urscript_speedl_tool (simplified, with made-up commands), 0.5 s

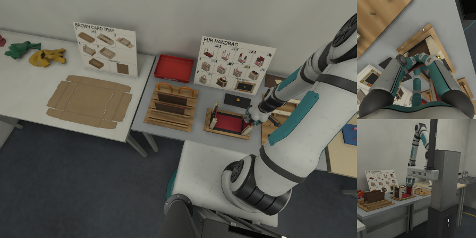R 400 825 347, 1 100 2, -97 1 23, 10, tips 0 -9 146, 13 -5 149, 9 13 147, -8 13 146, -13 -5 148. Base. Camera 938, 0 92 39, 100 0 0

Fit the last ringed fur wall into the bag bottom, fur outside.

speedl(in_tool([0.000, 0.000, 0.001, 0.00, 0.00, 0.00]), a=5)
rq_move(197)
set_thumb([0.000, -0.029, 0.003])
set_index([0.027, -0.009, -0.005])
set_middle([0.018, 0.022, 0.001])
set_ring([-0.019, 0.020, 0.001])
set_little([-0.020, -0.005, 0.000])
set_base([0.000, 0.000, 0.000])
